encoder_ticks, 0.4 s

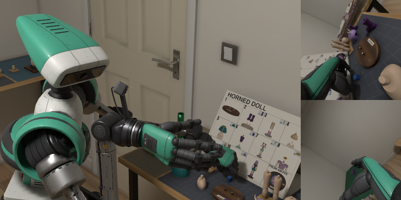R joints 48 35 31 135 22 -96 96, 453 -441 543, 97 24 -3, 24 -97 -5, 96, tips 15 -12 123, 21 106 124, 4 106 125, -13 107 122, -28 104 102. L joints 44 33 -39 89 29 -49 -14, 653 175 32, 39 25 -89, -72 68 -12, 21, tips 15 -22 125, 15 -73 125, 6 -44 74, -10 -41 65, -22 -39 59. Torso joints 203. Base. Camera 319 -1278 1003, 2 91 -41, 100 -2 0
2595,2442,2403,3589,2303,953,3146,96,15,-12,123,21,106,124,4,106,125,-13,107,122,-28,104,102,2545,2419,1605,3060,2374,1486,1885,21,15,-22,125,15,-73,125,6,-44,74,-10,-41,65,-22,-39,59,203,0,0,2048

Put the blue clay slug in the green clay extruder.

2595,2442,2403,3589,2303,954,3146,96,15,-12,123,21,106,124,4,106,125,-13,107,122,-28,104,102,2537,2413,1601,3047,2367,1502,1884,11,15,-30,125,15,-66,125,6,-44,74,-10,-41,66,-21,-39,59,203,0,0,2048
